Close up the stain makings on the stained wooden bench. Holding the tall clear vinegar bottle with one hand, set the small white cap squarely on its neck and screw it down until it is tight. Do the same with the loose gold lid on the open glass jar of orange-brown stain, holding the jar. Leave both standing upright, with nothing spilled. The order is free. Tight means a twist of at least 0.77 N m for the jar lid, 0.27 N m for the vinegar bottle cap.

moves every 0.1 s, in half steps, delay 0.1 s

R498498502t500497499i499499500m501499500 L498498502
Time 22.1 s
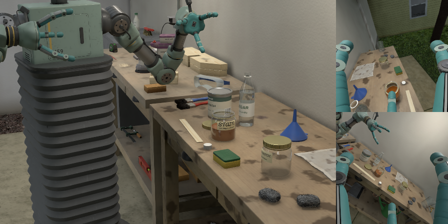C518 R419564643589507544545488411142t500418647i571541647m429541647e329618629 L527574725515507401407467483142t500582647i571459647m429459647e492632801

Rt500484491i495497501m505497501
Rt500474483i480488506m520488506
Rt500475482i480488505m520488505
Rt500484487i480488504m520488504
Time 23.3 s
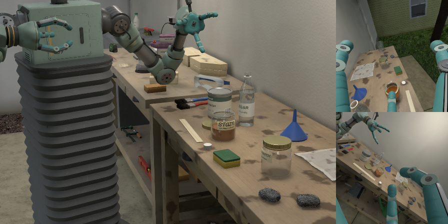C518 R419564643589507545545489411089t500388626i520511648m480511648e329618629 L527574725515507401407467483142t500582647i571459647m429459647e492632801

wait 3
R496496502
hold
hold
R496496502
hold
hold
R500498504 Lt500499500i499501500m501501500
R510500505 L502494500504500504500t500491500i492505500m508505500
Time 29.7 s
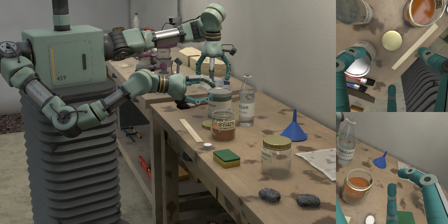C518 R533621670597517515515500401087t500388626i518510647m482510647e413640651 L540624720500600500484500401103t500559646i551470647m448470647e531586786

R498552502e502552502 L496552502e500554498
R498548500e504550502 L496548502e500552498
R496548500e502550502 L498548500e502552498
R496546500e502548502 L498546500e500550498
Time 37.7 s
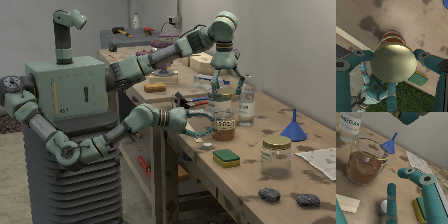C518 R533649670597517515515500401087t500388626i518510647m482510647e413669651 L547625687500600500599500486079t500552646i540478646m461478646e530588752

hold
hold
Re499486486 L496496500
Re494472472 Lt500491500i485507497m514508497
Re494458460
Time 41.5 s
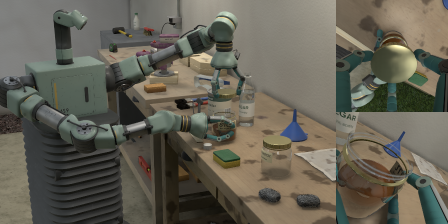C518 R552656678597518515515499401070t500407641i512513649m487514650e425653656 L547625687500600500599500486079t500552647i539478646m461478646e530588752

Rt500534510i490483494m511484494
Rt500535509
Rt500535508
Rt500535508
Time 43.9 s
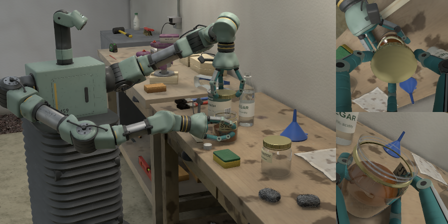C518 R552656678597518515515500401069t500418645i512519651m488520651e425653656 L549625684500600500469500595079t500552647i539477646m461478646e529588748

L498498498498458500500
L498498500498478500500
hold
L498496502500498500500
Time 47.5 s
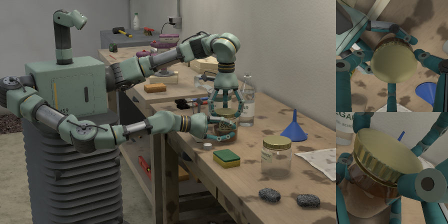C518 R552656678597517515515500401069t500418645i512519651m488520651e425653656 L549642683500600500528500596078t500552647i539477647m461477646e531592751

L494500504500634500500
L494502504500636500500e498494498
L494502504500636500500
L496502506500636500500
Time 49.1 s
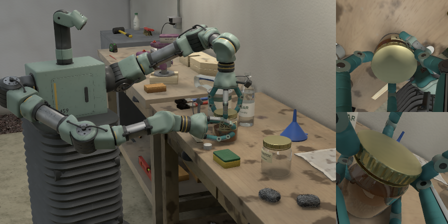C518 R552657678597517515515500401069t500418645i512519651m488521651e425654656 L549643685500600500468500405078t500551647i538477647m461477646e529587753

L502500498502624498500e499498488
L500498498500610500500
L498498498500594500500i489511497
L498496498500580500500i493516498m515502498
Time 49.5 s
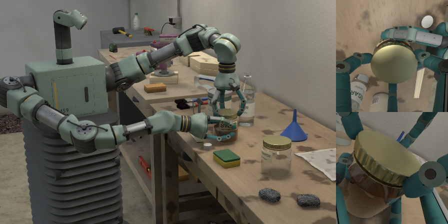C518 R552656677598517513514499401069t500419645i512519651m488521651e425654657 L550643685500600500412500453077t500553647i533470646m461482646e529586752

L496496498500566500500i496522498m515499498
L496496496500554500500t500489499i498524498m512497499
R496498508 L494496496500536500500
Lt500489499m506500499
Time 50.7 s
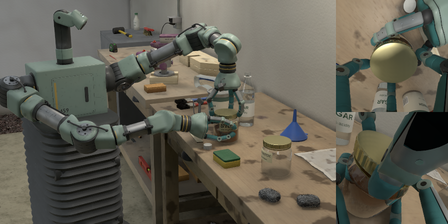C518 R552656677597518514514500401069t500419645i512520650m488521651e425654657 L550643684500600500401500486082t500556646i531464645m463478646e528585752

Lt500511500i519497501m484491500
Lt500513500i524498501m477487499
Lt500508500i520500501m479489499
Lt500501500i511502500m491496500
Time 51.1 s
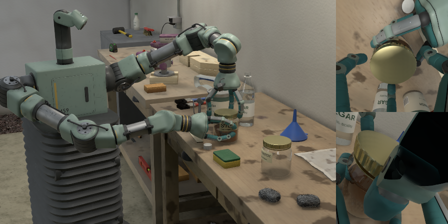C518 R552656678597518515515499401069t500419645i512520651m488521651e425653656 L550643684500600500401500487113t500568647i550464647m446468647e528585752

Lt500497500i504503500m500501500
Lt500497500
hold
L498492502
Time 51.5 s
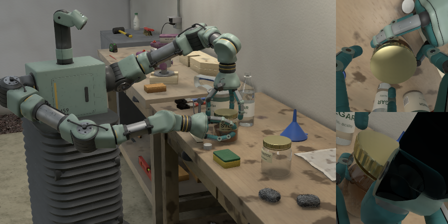C518 R552656678597518515515499401069t500419645i512520651m488521651e425653656 L550643684500600500401500487117t500566647i557467647m442467646e528585752

L498490502
hold
L496492500
hold
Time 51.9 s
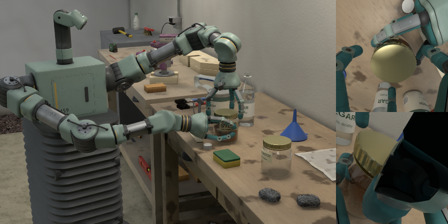C518 R552656678597518515515499401069t500419645i512520651m488521651e425653656 L550642684500600500401500487116t500566647i557467647m443467646e528584752

hold
hold
Rt500511505i503498500m496498500
Rt500488495i511507500m489506500
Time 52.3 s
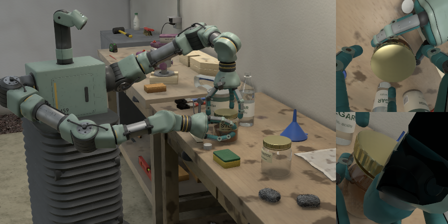C518 R552656678597518515515499401069t500419645i512520651m488521651e425653656 L550642684500600500401500487116t500566647i557467647m443467646e528584751

Rt500480490i510506500m490505500
Rt500476486i511501499m489500499
Rt500481488i507498499m490499499
Rt500487491i505494498m493495498
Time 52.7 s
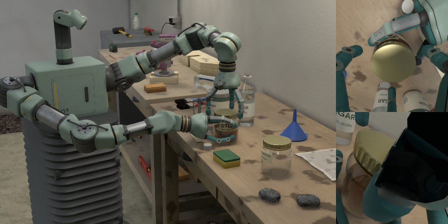C518 R552657677597518515515500401096t500397634i522524650m477524650e425653656 L550642684500600500401500487116t500566647i557467647m443467646e528584751

Rt500490492i503495498m496495498
Rt500491492i501496498m496492497
Rt500495495i501495498m496491497
Rt500499498i501497499m496491497
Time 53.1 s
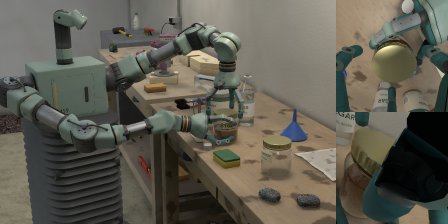C518 R552657677597518515515499401104t500384624i525517648m472518647e425653656 L550642684500600500401500487116t500566647i557467647m443467646e528584751

Rt500499499i500500501m498493499
Ri500502501m499497501
Rt500498498m502502503
Rt500500499m506506503
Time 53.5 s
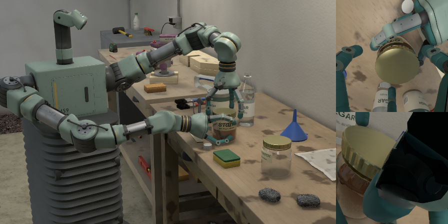C518 R552657678597518515515499401104t500383623i526518648m471514647e425653656 L550642684500600500401500487116t500566647i557467647m443467646e528584752

R494496500t500501500m505508503
R486492497t500501500i501499499m500503500 L496488502
R471488492t500496496m497499498 L496478502e500500492
R449478481t500494495i502499499m496497498 L496458500
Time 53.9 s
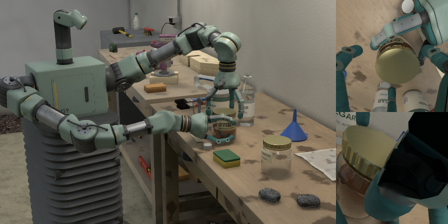C518 R551656677597518515515500401100t500389628i526517648m474520649e424654655 L550641684500600500401500486116t500566647i557467647m443467646e528584752

R428472470 L496442500
R418466467m498499499 L496432500
R422468469t500501501 L496436500
R439474478 L498450500
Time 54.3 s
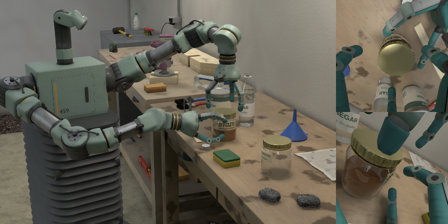C518 R540652673597518515515500401106t500383622i527517647m471517647e415657644 L550632684500600500401500487116t500566647i557467647m443467646e525579750

R459482486 L498466502
R478490493 L498480502
R490494499t500499499
hold
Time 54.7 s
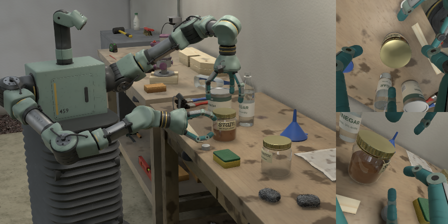C518 R533650670597518515515500401105t500384623i528517647m471517647e411657640 L550627684500600500401500487116t500566647i557467647m443467646e523577749

hold
hold
Rt500501500
R498496500
Rt500500499
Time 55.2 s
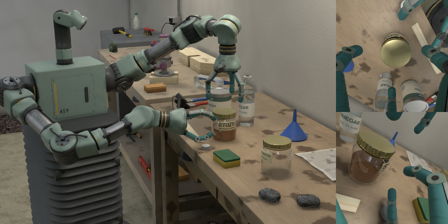C518 R533650670597518515515500401103t500387626i528517647m471517647e411657640 L550627684500600500401500487116t500566647i557467647m443467646e523577749

Rt500495496
Rt500495495
Rt500495495
Rt500501500
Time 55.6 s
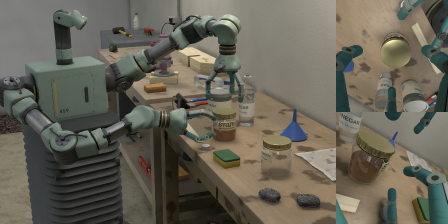C518 R533650670597518515515500401105t500384624i528517647m471517647e411657640 L550627684500600500401500487116t500566647i557467647m443467646e523577749

Rt500503502
R498494500t500502501 L498494502
R498484500t500495495e502480498 L498484502e504492492
R498468500t500494495e502464498 L498468502e504476492
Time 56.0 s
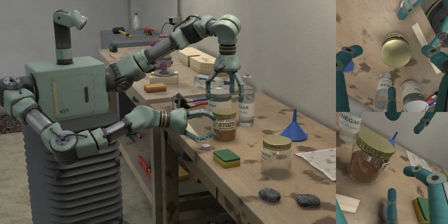C518 R534649670597518515515500401101t500390629i528517647m471517647e411656640 L550626684500600500401500486116t500566647i557467647m443467646e523577749

R496450502e502448498 L496450500e502458492
R496436502t500496496e502442500 L496436500e497446490
R496434502e502440500 L496434500e497444490
R496438500e502442500 L496438500e499446490
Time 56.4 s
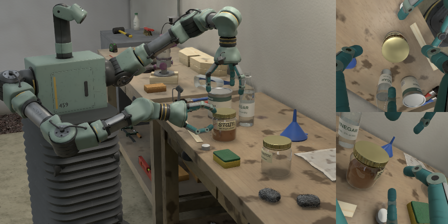C518 R534640670597518515515500401106t500383623i528517647m471517647e411647640 L550617684500600500401500486116t500566647i557467647m443467646e523568749

R496446502e502446502 L496444502e502450492
R498448502e502448502 L496448502e502452494
R498448502e502450502 L496448502e502454494
R496450500e502450502 L496450502e502454492
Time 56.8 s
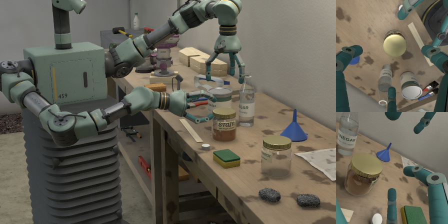C518 R534631670597518515515500401106t500383622i528517647m471517647e411638640 L550608684500600500401500486116t500566647i557467647m443467646e523559749

R496448500e500450502 L496448500e502454492
R496448500e500450502 L498448500e502452492
R496448502e502448502 L498448500e502452492
R496454502e500454504 L498454502e504456494
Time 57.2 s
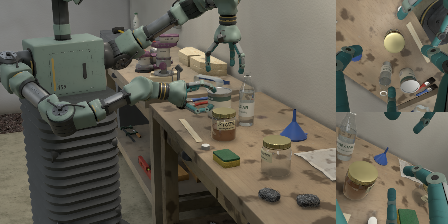C518 R534621670597518515515500401106t500383622i528517647m471517647e411629640 L550599684500600500401500487116t500566647i557467647m443467646e523551749

R496466502e500464504 L496466502e506466496
hold
hold
R498498500
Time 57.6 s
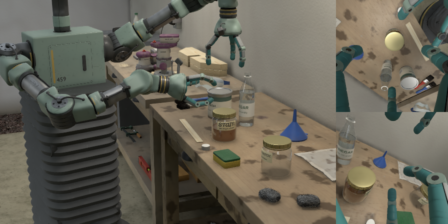C518 R533619670597518515515500401106t500383622i528517647m471517647e411625640 L550596684500600500401500487116t500566647i557467647m443467646e524546750

hold
hold
hold
Lt500490501i493505501m501500501
Lm496498500
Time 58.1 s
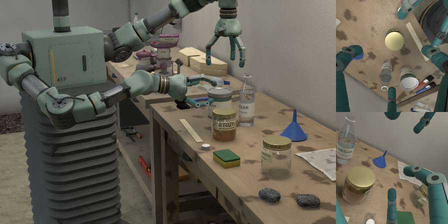C518 R534619670597518515515500401106t500383622i528517647m471517647e411625640 L550596684500600500401500487116t500566647i557467647m443467646e524546750

Lt500489501i493505501
Lt500489501i493504501m495497499
Lt500489500i492504500m496498499
Lt500490500i492504500m496498499
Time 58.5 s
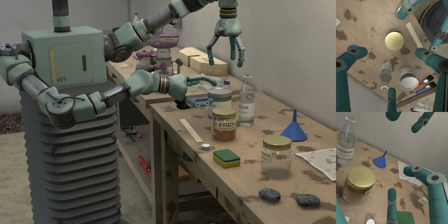C518 R534618670597518515515500401106t500383622i528517647m471517647e411625640 L550596684500600500401500487103t500552648i548473648m439464646e524546750

Lt500490500i493504500
Lt500490499i493504500m498499500
Lt500490499i493504499m498499500
Lt500491499i493504499m498499500
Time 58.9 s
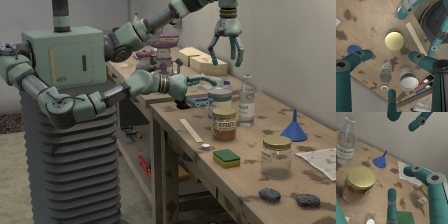C518 R534618670597518515515500401106t500383622i528517647m471517647e411625640 L550596684500600500401500487090t500539647i540477648m435463646e524546750

Lt500493500i494504500m498499500
Lt500493500i495503500m498499500
Lt500494500i495503500m498499500
R496498502t500512511i521512500m478513500 L498496502i490506499m494496499
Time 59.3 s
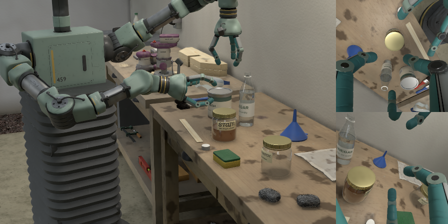C518 R534618670597518515515500401106t500383622i528517647m471517647e411625640 L550596684500600500401500487081t500530647i533481647m433461645e524546750

R492502506t500541524i525514500m477513500 L503490510498496500500m494496499
R489508513500498500500t500553523 L509480521496490500500m494496498
R482518525500496500500t500541513 L523470545490480503500m493496498
R474528538500492500500t500522502 L538464568484468505500
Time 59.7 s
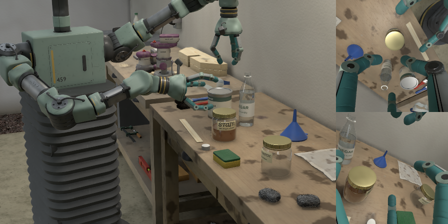C518 R532620671597518516516500401108t500431647i551530647m449529647e410627640 L552594687500600498402499482078t500527647i524487647m425456644e524546753

R467538548500490502500t500508500 L554472589479456509500
R465542554500488502500 L560486600475448512500m499500499e520548593
R463544554498486502500 L563502604473442516500e522566597
R463546554498484502500 L560514602471440518500
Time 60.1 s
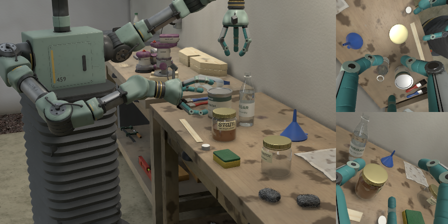C518 R528626679596519521521500402105t500439647i552530647m448530647e407633641 L561590700496599485409491459080t500527647i523487647m421455643e526553769

R463546554498484504500 L558522599471440522500
R463544554500484504500 L556530595474440526500
R463546554500484502500 L554534591474440530500
R461546552500484502500 L554538589474440532500
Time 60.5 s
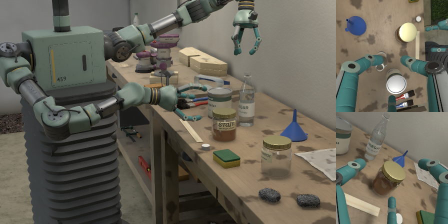C518 R522635688593521530530500405104t500439647i552530647m448530647e404637641 L571595717492594467431470433080t500527647i523487647m421455642e528566783

R463546554500484502500 L552542589474440534500
R463544554500486502500 L552546589474442538500
R467540550500488502500 L549550587476444540500
R471534542500490502500 L547558583477448544500
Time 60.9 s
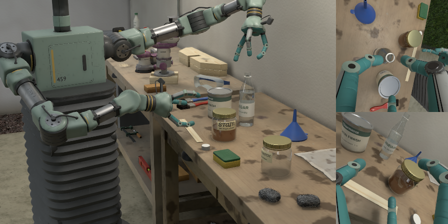C518 R516643697590521538539500408104t500439647i552530647m448530647e401642643 L581602731488585448466448422080t500527647i523487647m421455642e529580790

R478524529 L543570578479450543500
R485514519500496500500 L538582568479454545500
R491506511 L525598545481456545500
L511606519483460543500
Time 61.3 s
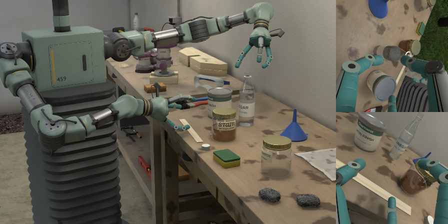C518 R513648702589522541542500409104t500439647i552530647m448530647e400645644 L589615743483573433506433426080t500527647i523487647m421455642e530586790

L495600490484468537500
L484584475488476529500
L480556469491486519500
L480532475
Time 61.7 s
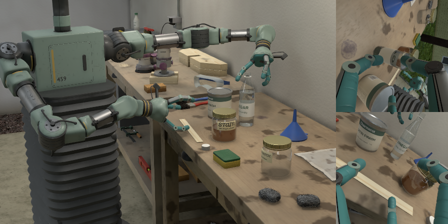C518 R513648703588522541542500409104t500439647i552530647m448530647e400645644 L590631742482563424533432435080t500527647i523487647m421455642e529595793

L485512485
L490502495500498500500
hold
hold
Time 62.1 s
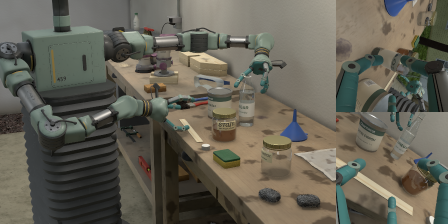C518 R513648703588522541542500409104t500439647i552530647m448530647e400645644 L589635739482562423537432437080t500527647i523487647m421455642e529597793

hold
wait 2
L488500493
L481504481
L474512464
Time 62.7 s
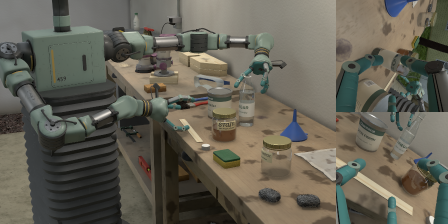C518 R513648703588522541542500409104t500439647i552530647m448530647e400645644 L588635738482562423537432437080t500527647i523487647m421455642e529598794

L467516450e493524514
L464518444
L465518446
L471512454
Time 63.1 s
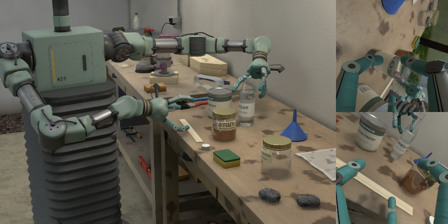C518 R513648703588522541542500409104t500439647i552530647m448530647e400645644 L584639730482562423537432436080t500527647i523487647m421455642e527603797

L478508463
L482504475
L487502483
L489498489
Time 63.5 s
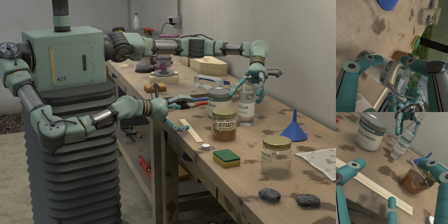C518 R513648703588522541542500409104t500439647i552530647m448530647e400645644 L581641723482562423537432437080t500527647i523487647m421455642e527604797

L492496495
L492496498
hold
hold
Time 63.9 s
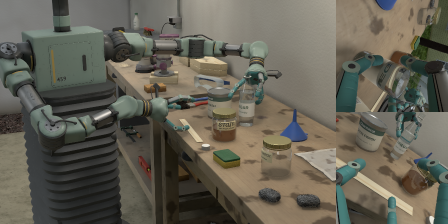C518 R513648703588522541542500409104t500439647i552530647m448530647e400645644 L581641722482562423537432437080t500527647i523487647m421455642e527604797

hold
hold
hold
L492494502
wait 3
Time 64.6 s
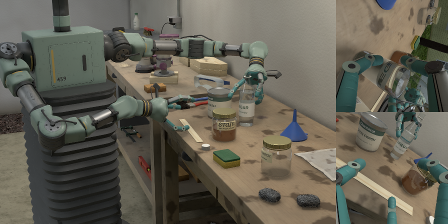C518 R513648703588522541542500409104t500439647i552530647m448530647e400645644 L580641722482562423537432437080t500527647i523487647m421455642e526605797

Lt500490500i491505500m506503504
Lt500485500i492505502m511506505
Li491505501m520511508
Lt500493499i492505499m520512507
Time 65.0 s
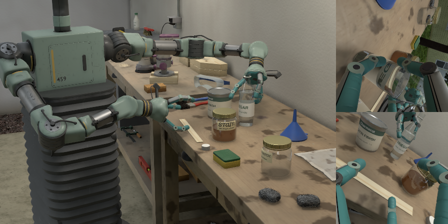C518 R513648703588522541542500409104t500439647i552530647m448530647e400645644 L580641722482562423537432437059t500514647i517491648m431460647e526605797

Lt500495499m520512505
Lt500497499i496502499m520512503
Lm521512502
Li495501499m521511501
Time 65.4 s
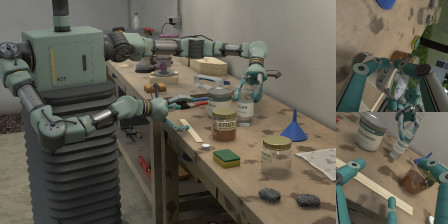C518 R513648703588522541542500409104t500439647i552530647m448530647e400645644 L580641722482562423537432437044t500512647i513494648m446469651e526605797

Li492501498m521511501
Lt500496498i489500497
L494494502500502498500t500495497i486499495
Lt500494496i485498494
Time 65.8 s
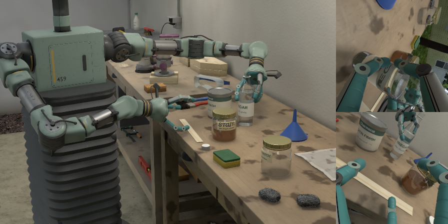C518 R513648703588522541542500409104t500439647i552530647m448530647e400645644 L580641722482562423536432436043t500513647i512495648m446469651e526605797

Lt500493495i483497492
hold
hold
L492488500
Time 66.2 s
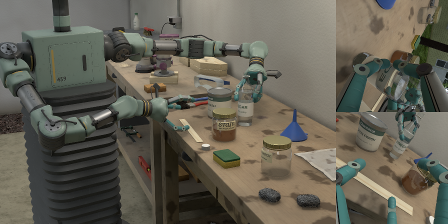C518 R513648703588522541542500409104t500439647i552530647m448530647e400645644 L580641722482562424536432436042t500511645i510493647m444469651e526604797

L490482501
L480468497500502500500
L468458494500504500500
L445452487500510500500
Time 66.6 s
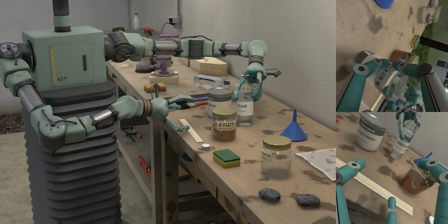C518 R513648703588522541542500409104t500439647i552530647m448530647e400645644 L579638721482562424535432436042t500510644i511493647m446466651e526606798

L425456485500516502500
R496496502 L406464476500524502500
L396476472500530502500
L392486469500532502500
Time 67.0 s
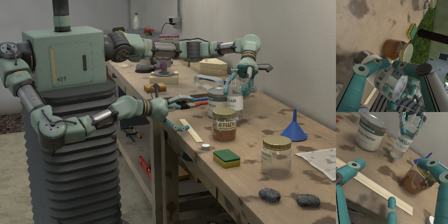C518 R513648703588522541542500409104t500439647i552530647m448530647e400645644 L565633718473562427527432432042t500510644i511493647m446466651e524609801

L392496469500534502500
L394504470500532502500
L400512474500528502500
L417520479498520502500
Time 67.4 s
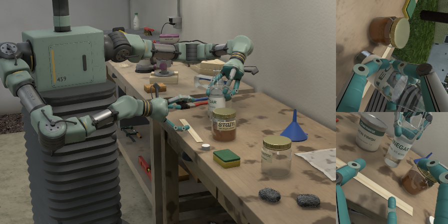C518 R513648703588522541542500409104t500439647i552530647m448530647e400645644 L547634712459562433514432428042t500510644i511493647m446466651e522612801

L435524486498514502500
L457524491
L476520495
L488514499
